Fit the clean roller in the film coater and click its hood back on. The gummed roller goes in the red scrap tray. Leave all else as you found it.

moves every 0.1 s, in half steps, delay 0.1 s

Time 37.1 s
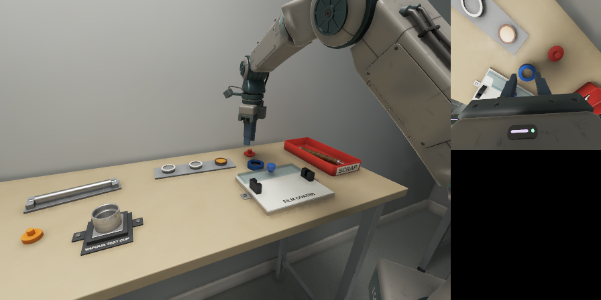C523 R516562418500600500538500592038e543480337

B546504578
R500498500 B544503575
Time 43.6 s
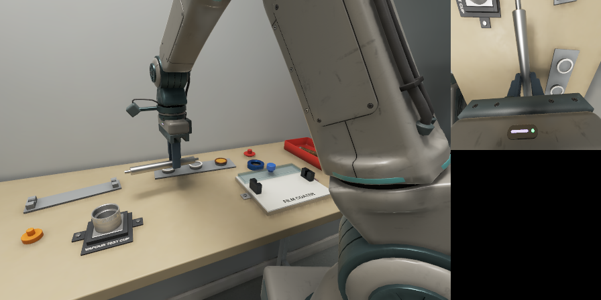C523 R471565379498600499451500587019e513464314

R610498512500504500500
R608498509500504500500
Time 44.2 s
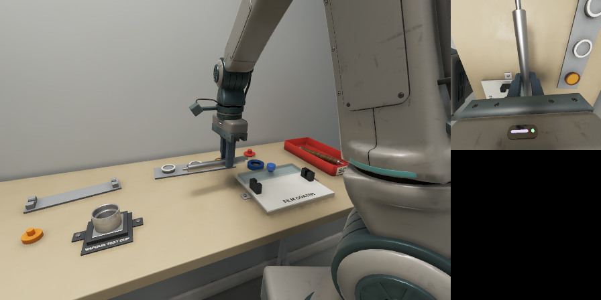C523 R506565382497600499455499589019e530458313

R608498511498504500500
R608498511
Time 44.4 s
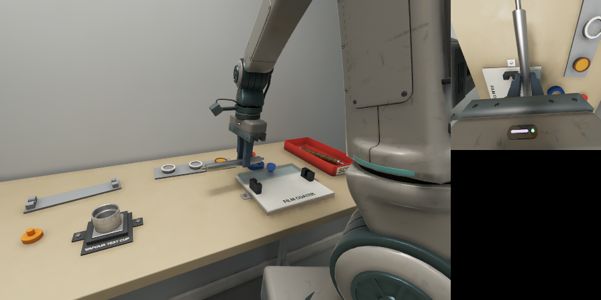C523 R518565384497600498456500590019e534457312

R610498512500504502500
R606500511
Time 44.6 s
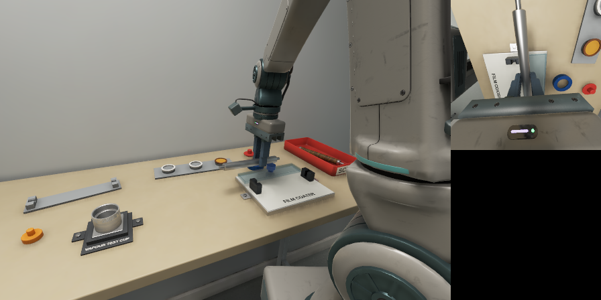C523 R529564385497600498457500590019e537457313

R592502509500504500500
R572506508e501504514
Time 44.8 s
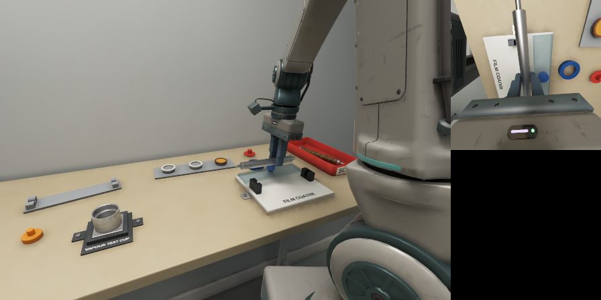C523 R541565386496600498458500591019e539457313

R550518505
R532530504
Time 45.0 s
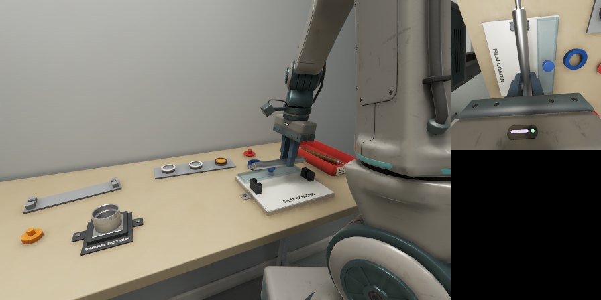C523 R548566387496600498459500591019e540457315

R516528501
R504518502
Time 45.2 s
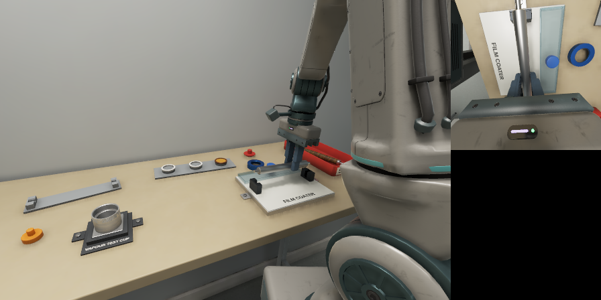C523 R551569387496600498459500591019e539458318

R498508500
R500504500
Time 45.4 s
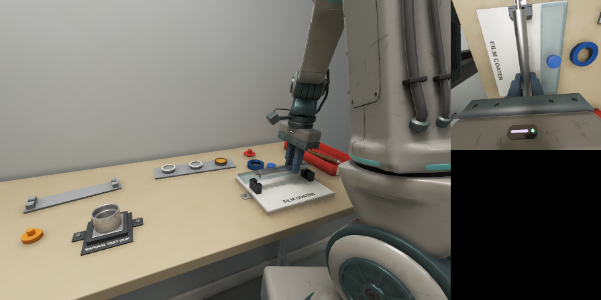C523 R551571387496600498459500591019e538458319

hold
hold
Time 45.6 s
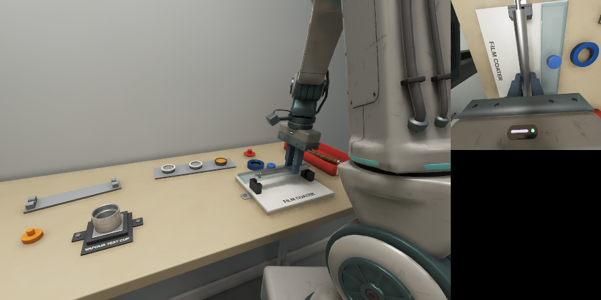C523 R551571387496600498459500591019e538459320

hold
R500506500500502500500
R502512500
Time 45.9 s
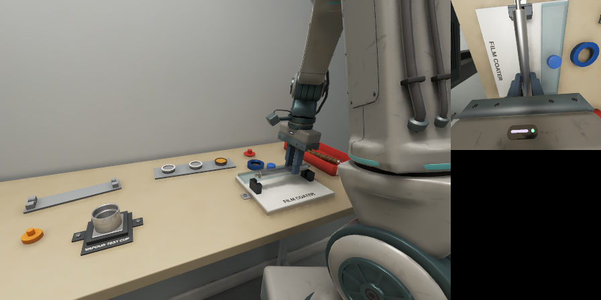C523 R551571387496600498459500591019e538459320

R502516500
R502514498
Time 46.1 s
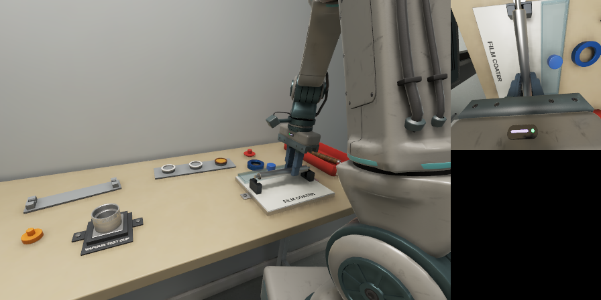C523 R551573387496600499460500591019e538459321

R502510500
R504508502
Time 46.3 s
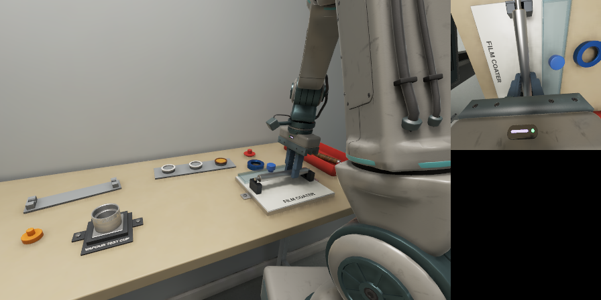C523 R551575387496600498460500592019e537459322

R502510502
R500514500500500498500
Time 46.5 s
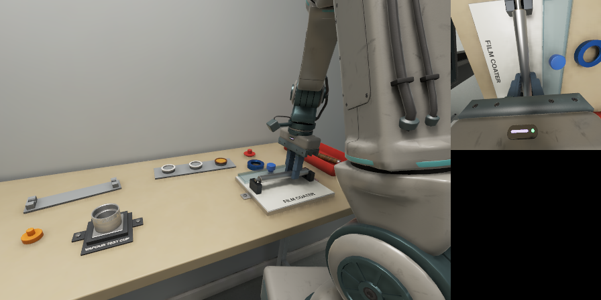C523 R551576387496600498460500591019e537460323

R500516498502500496500
R500516498502500496500
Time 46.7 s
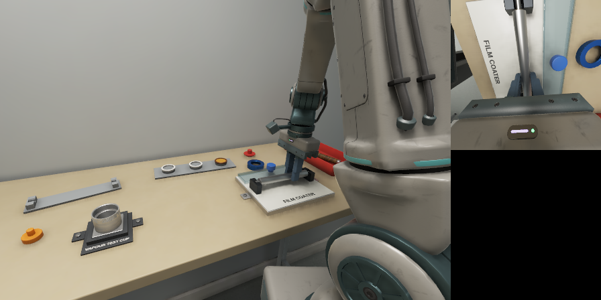C523 R551577387497600499460500592019e536460324

R500514498502500496500
R500512500
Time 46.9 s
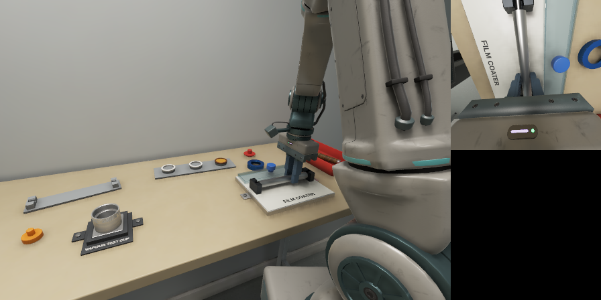C523 R551579387499600500460500592019e536461324

hold
hold
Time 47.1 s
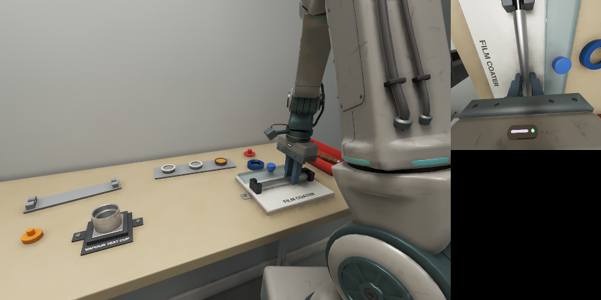C523 R551580387500600500460500592019e535461325

R500502500500500500519
hold
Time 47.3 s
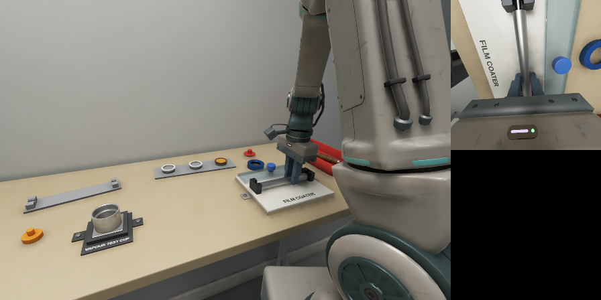C523 R551580387500600500460500592019e535461325

R500500500
hold
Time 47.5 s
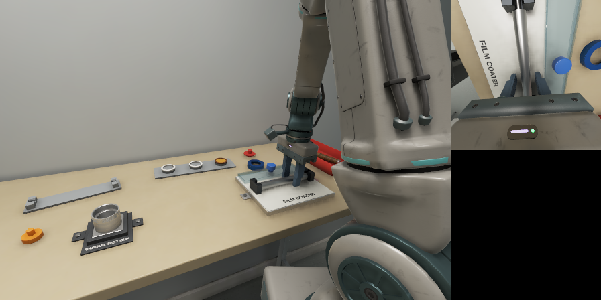C523 R551580387500600500460500592038e535461325

hold
hold
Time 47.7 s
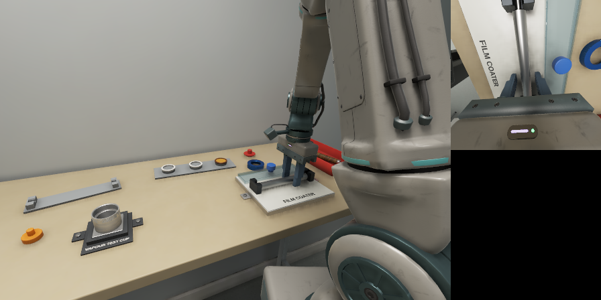C523 R551580387500600500460500592038e535461325

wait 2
R498482500
R498462502
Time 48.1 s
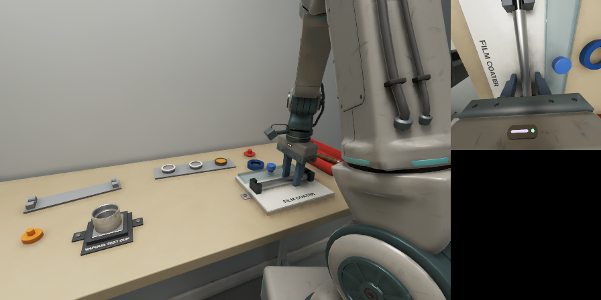C523 R551580387500600500460500592038e535461325

R490450509
R481450519500500500506
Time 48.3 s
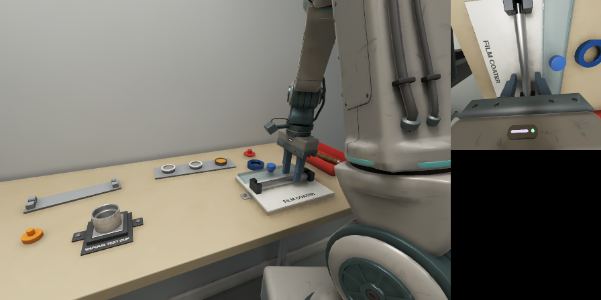C523 R551575387500600500460500592038e536460322

R468464532
R460480540500500500503
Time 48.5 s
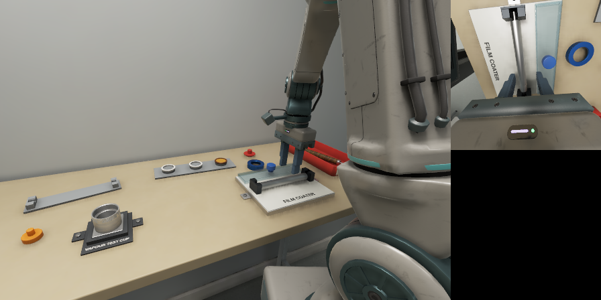C523 R549569390500600500460499592044e537459320

R458494540
R466500534
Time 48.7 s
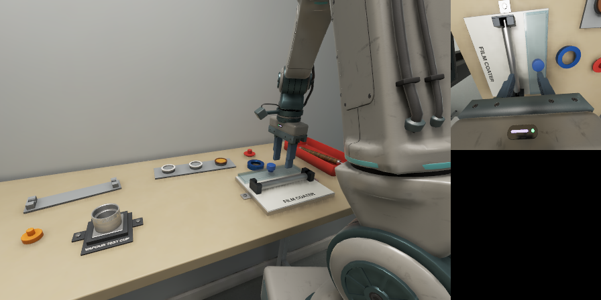C523 R544568394500600500460500592047e535460321

R477500523
R487500513
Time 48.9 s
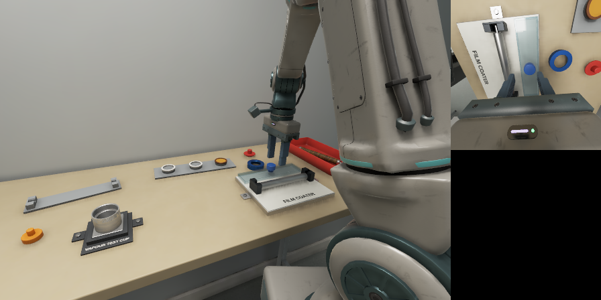C523 R541568398500600500460500592047e532461324

R494500506
R498500502
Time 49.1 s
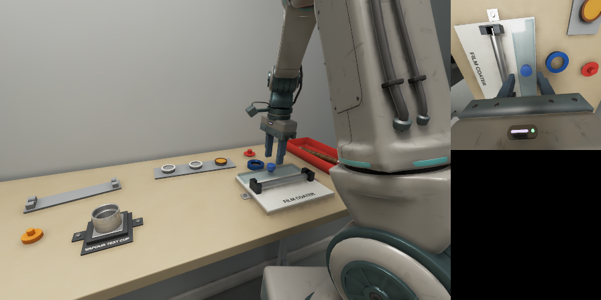C523 R540568399500600500460500592047e532461325

R500500502500498500500
R500500500
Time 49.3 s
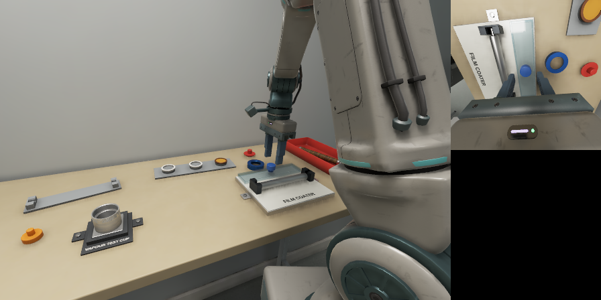C523 R539568399500600500460500592047e531462325

hold
hold
R494516498
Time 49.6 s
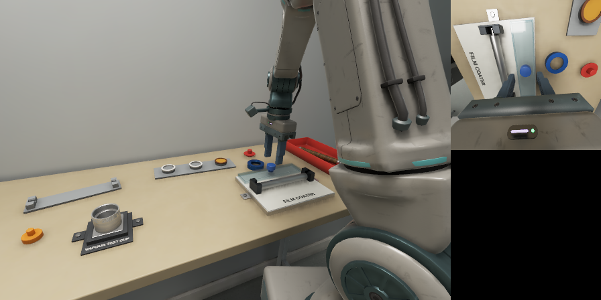C523 R539568399500600500459500591047e531462325

R490534495
R492542496
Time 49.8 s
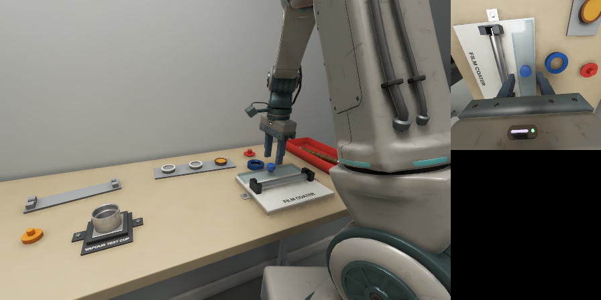C523 R539569399500600500459500591047e531462325

R498538498
R500524498
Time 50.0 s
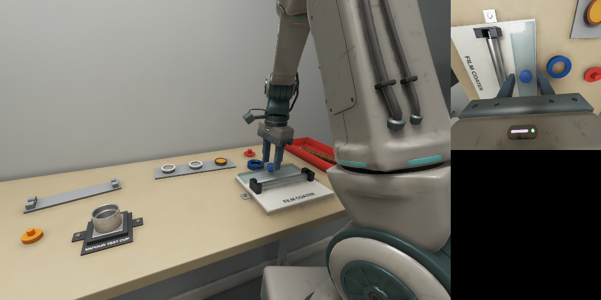C523 R538574398500600500459500591047e530463327

R500512498
hold
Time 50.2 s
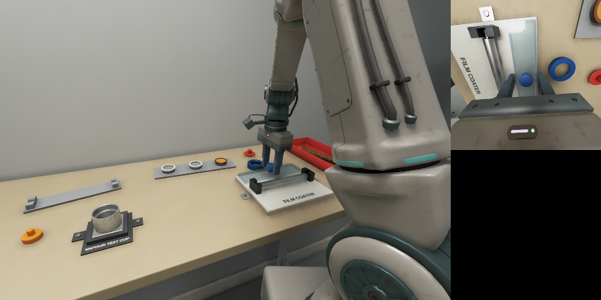C523 R538577398500600500459500591047e529464329

hold
R500500502500500500460
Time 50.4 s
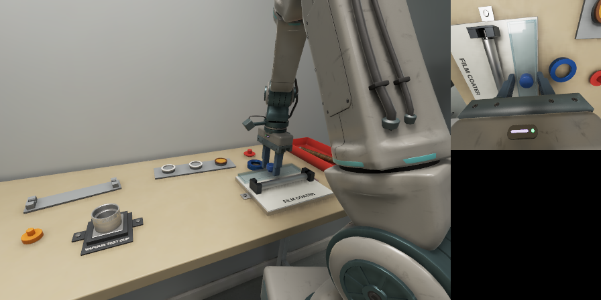C523 R538577398500600500459500591047e529464329

R500498500500500500460
R500500500500500500468
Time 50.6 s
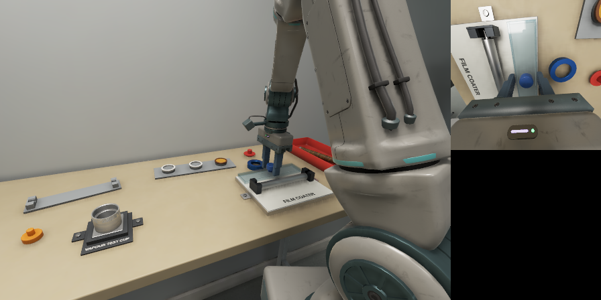C523 R538577398500600500459500591032e529464329

hold
hold
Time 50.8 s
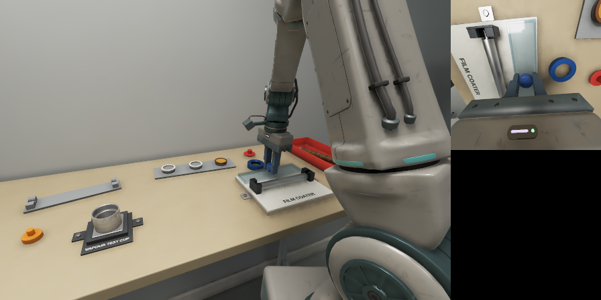C523 R538577398500600500459500591026e529464329

hold
R500478500
R500456498e503488476
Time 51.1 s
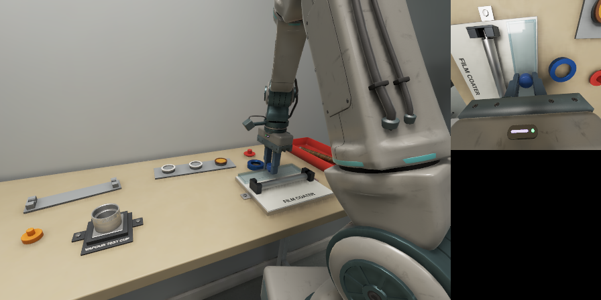C523 R538577398500600500459500591026e529464329

R502448492e510484466
R507454482
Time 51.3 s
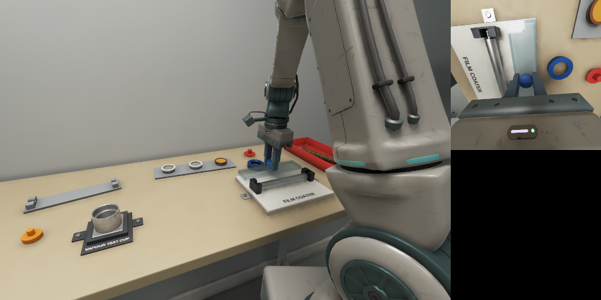C523 R538573398500600500459500591026e530463327

R518470465
R525486447
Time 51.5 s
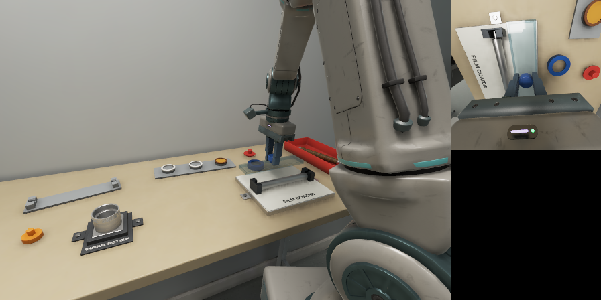C523 R539568397500600500459500591026e531461323

R525496445
R520500453
